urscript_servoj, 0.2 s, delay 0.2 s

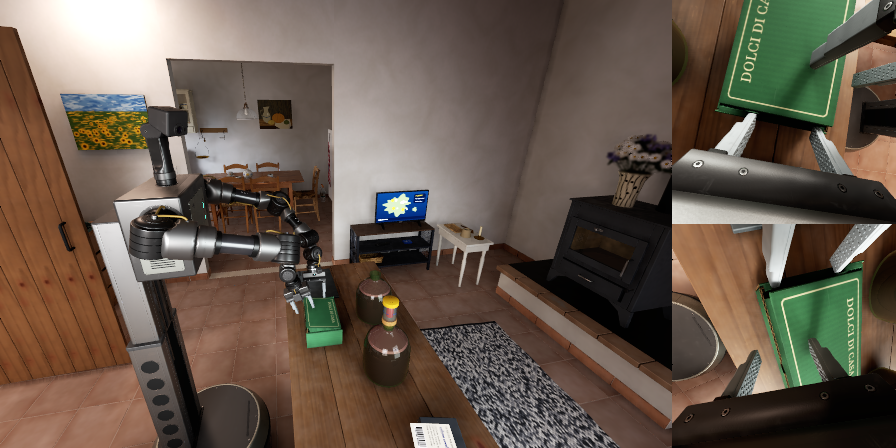R joints 74 -8 -122 77 -58 -27 92, 496 8 95, 31 -2 -95, 95 -8 31, 66. L joints 75 15 -124 65 -30 16 54, 560 96 87, -3 -41 -91, -100 8 0, 75. Torso joints 908. Base. Camera 383 -1055 930, 22 90 -37, 97 -24 0
servoj([1.2958, -0.1372, -2.1312, 1.3465, -1.0136, -0.4726, 1.5995]) # right
rq_move(101) # right
servoj([1.3040, 0.2544, -2.1626, 1.1397, -0.5259, 0.2791, 0.9478]) # left
rq_move(81) # left
set_torso([0.908])
set_base([0.000, 0.000, 0.0000])

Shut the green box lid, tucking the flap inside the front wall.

servoj([1.2357, -0.1488, -2.1518, 1.2857, -0.9743, -0.5294, 1.5556]) # right
rq_move(102) # right
servoj([1.2907, 0.2406, -2.1697, 1.1120, -0.5235, 0.2800, 0.9426]) # left
set_base([0.000, 0.000, 0.0007])
